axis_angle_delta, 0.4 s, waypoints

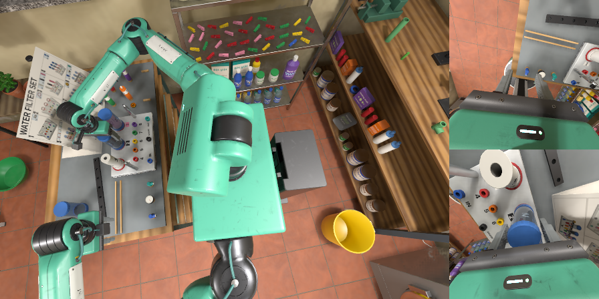R 557 -261 1030, 0 0 -100, 100 -9 0, 69. L 465 118 1130, 0 0 -100, 11 -99 0, 50. Base. Camera 73 113 1836, -2 -31 -95, -99 10 -1

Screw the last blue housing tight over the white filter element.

right position: 0.2 0.7 6.2; rotation: 0.02 0.03 1.00 4.6
left position: 0.0 0.0 0.0
base: 0.0 0.0 0.0
